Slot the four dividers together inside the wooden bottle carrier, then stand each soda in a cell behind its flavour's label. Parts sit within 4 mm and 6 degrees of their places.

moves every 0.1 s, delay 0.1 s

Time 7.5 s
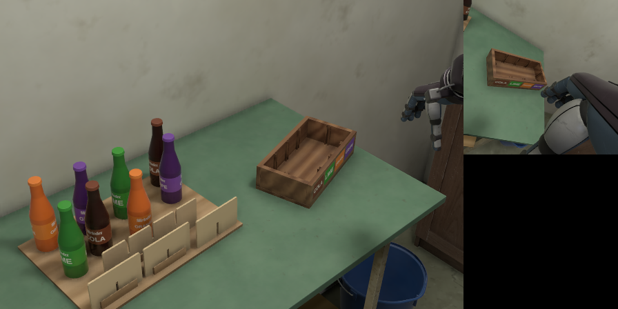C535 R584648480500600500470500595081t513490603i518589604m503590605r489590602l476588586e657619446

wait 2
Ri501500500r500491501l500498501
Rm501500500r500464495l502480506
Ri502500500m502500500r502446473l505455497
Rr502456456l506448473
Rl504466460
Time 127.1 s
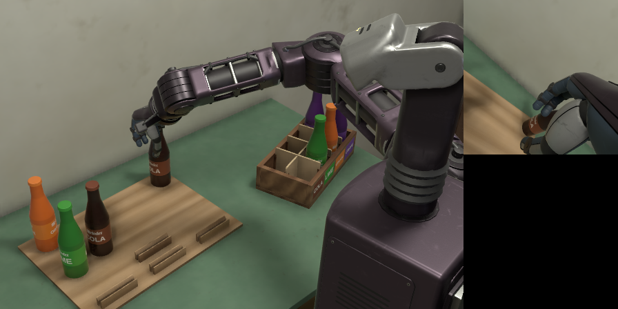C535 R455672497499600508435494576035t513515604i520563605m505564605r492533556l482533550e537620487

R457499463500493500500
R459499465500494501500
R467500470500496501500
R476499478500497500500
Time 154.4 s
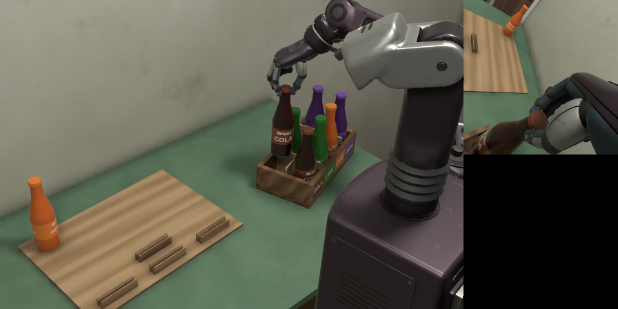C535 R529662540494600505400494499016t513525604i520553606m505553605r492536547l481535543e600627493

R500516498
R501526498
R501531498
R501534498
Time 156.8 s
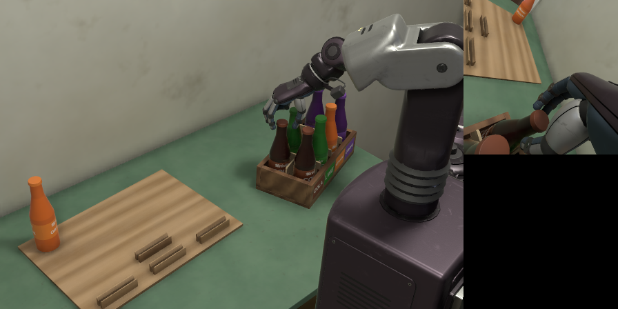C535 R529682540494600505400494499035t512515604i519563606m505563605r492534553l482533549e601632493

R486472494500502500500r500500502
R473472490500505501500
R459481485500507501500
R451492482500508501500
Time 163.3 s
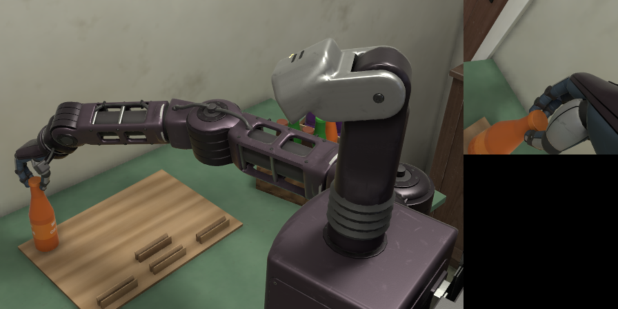C535 R405682486494599509412491547016t512524604i521553605m506552605r492534552l483533547e494634456

R503454500500502500500t502517495i498490497m499493497r500500498l500500498
R507445501t503519494i498489497m499492497r500500498l500500498
R513446504500502500500t503521492i498488496m499491496r500500498e512469510
R519451509500504500500t503522492i497487496r500500498l500501498e517471513
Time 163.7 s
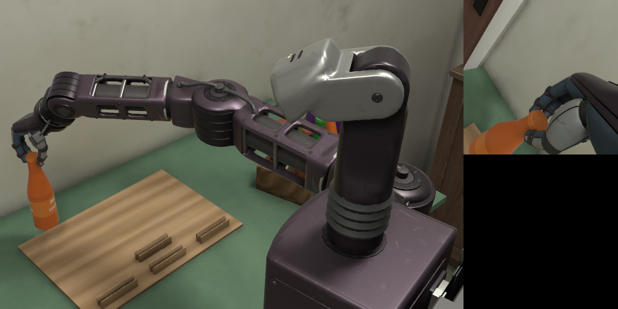C535 R407664488494599509413490549015t512524604i521553606m505552605r492534550l482533545e497623460

R526459513500506500500r500501498e522474517
R532463516500507500500i497487495e528475519
R537465519500508500500e532476519
R541465521500508500500
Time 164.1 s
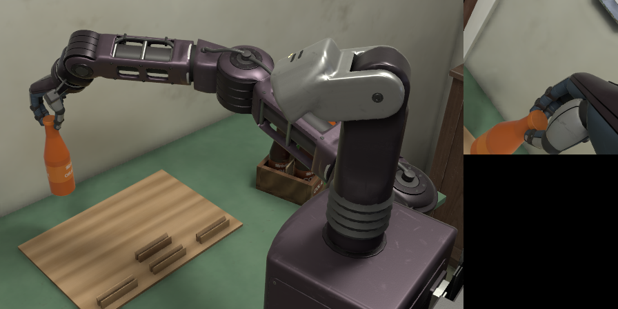C535 R419649495494599509418490557015t512524604i520553606m505552605r492534548l482534544e508613467

R542466522499508499500r499501499l500501499
R543467523499508499500
R542469523500509499500
R542472525500509500500
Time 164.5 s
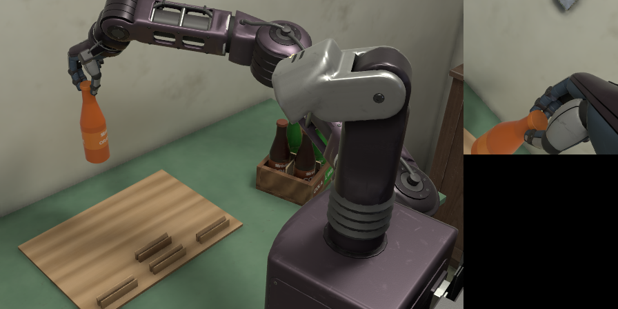C535 R437637505496600509426491566015t512524604i520553606m505551605r491535548l482535543e522607473

R541478529500509500500e529490508
R538487534500509499500
R535493538500509499500
R533497542500509500500
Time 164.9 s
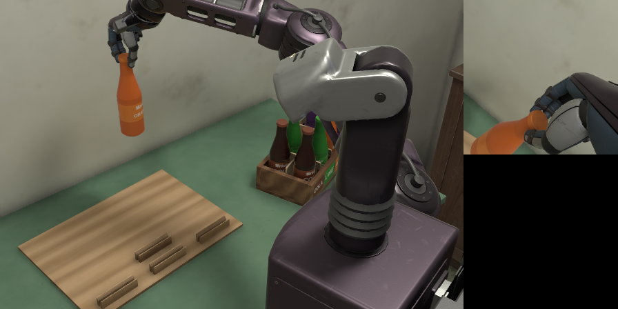C535 R453631519498600509435492575015t512524604i520553606m505551605r491535547l482535543e532605477

R534498543500509500500
R537498543500510500500
R540498539500510499500
R544498535500510499500e514501503
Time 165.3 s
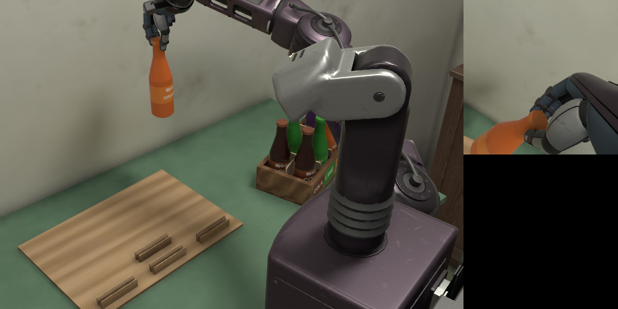C535 R470632539499600508447493584015t512524604i520553606m505551605r491535547l482535543e536607479

R547497531501509500500e520500504
R551497528501509500500e524501505
R553497524500509500500e526503505
R554498520500509500500e527502505
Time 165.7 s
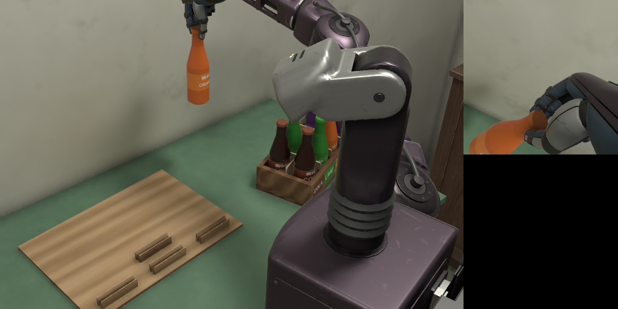C535 R488631550500600508457493590015t512524604i520553606m505551605r491535547l482535543e545608481

R554498518500509499500
R556497516500509499500t502522492i498486495m500493497r500501499
R557497514500509499500
R557497513500509500500
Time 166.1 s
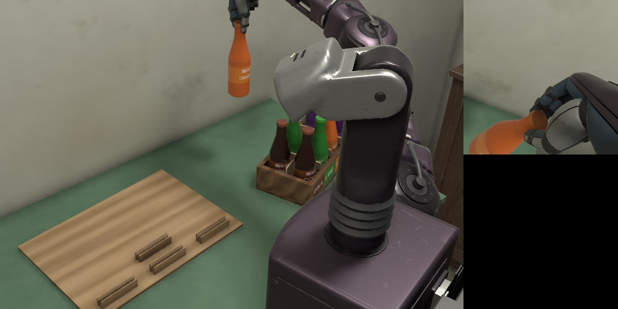C535 R510631558502600508468493595015t512524604i520552606m505552605r491536547l482535543e557609481

R555498512500509500500
R553500511500509500500
R549509510500508499500
R543523508500508499500
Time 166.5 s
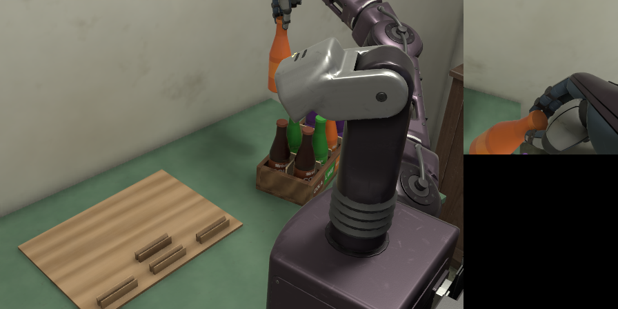C535 R534635564503600507481494598015t512524604i520552606m505552605r491536547l482535543e566612481

R534537507500508499500e523517498
R525547504500508500500e521519499
R516549502500507500500e516518498
R509543500500506500500
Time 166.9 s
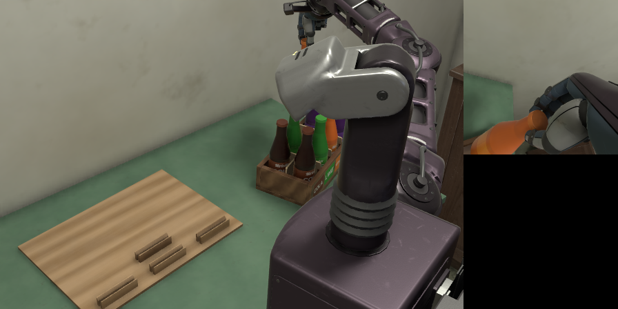C535 R544652567504600506491494599015t511524604i520552606m505552605r491536547l482535543e575620481

R504530499500504500500
R502519498
R501509497
hold
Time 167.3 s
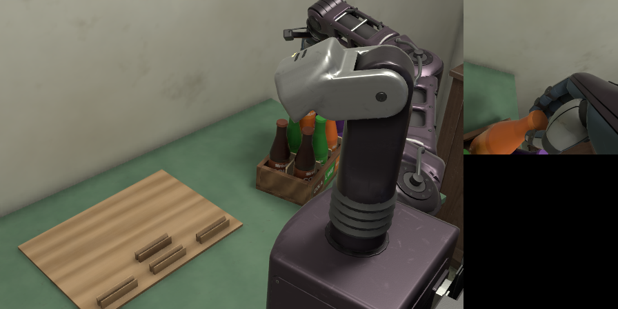C535 R545662567504600506494494600015t512524604i520552606m505552605r491536547l482535543e577623481

hold
Rt504521492
hold
hold
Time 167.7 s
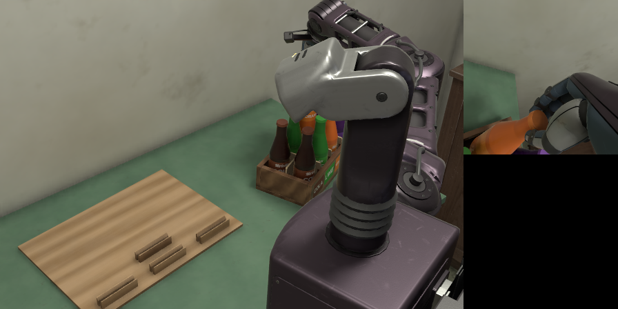C535 R545662567504600506494494600015t512524604i521552606m505552605r491536547l482535543e577623481

hold
hold
R499496498
hold
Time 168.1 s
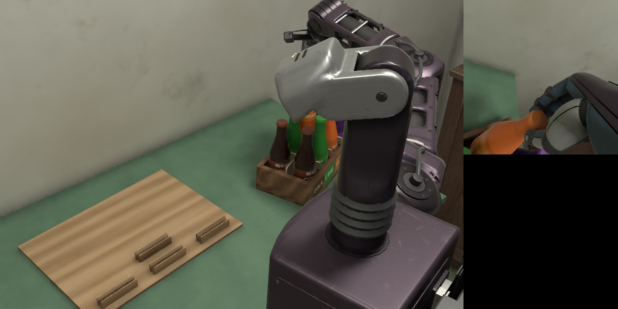C535 R545662567504600506494494600015t512524604i521553606m505552605r491536547l482535543e577623481

hold
hold
R501506498i497485494m500493497
R501516498
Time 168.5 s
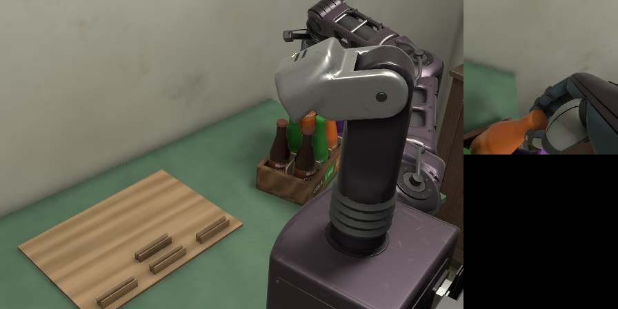C535 R545663567504600506494494600015t512524604i520552606m505552605r491536547l482535543e577623481

R501526499
R500531499
R500533499
R500531498
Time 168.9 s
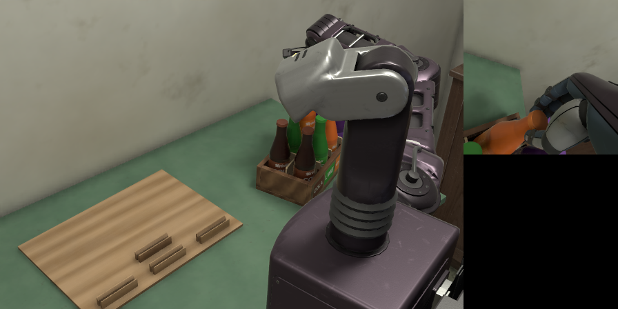C535 R545676567504600506494494600015t512524604i520552605m505552605r491536547l482535543e576627481

R500523498
R500515498
R500506498
hold
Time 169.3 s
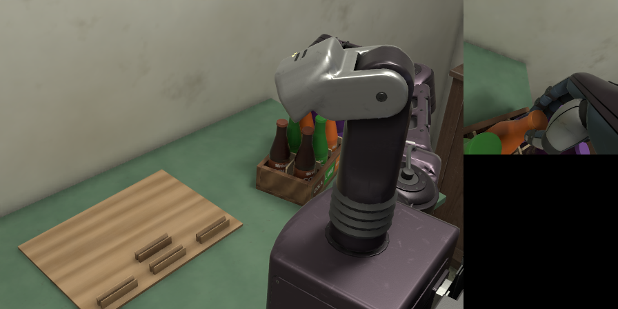C535 R545684567504600506494494600015t512524604i520552605m505552605r491536547l482535543e575630481

hold
hold
R500498498t502511497i499492498m500496499
Rt501500500i500499500m500499500
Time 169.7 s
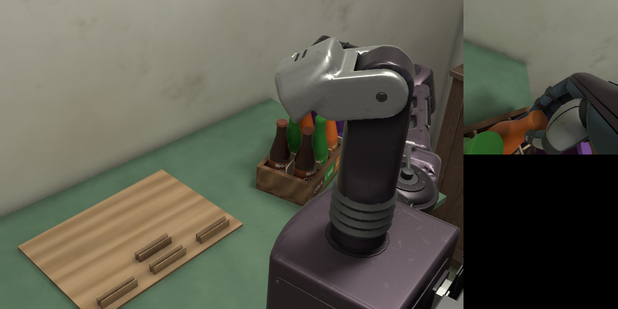C535 R545684567504600506494494600016t512524604i521553606m505552605r491536547l482535543e575630481

Rt500498500i500502500m500502500
Rt500496500i499504500m500504500
Rt500492500i500511500m500511500r500500501l500500501
Rt500491500i500510500m500511500r500497503l500499503
Ri500506500m500507500r500498505
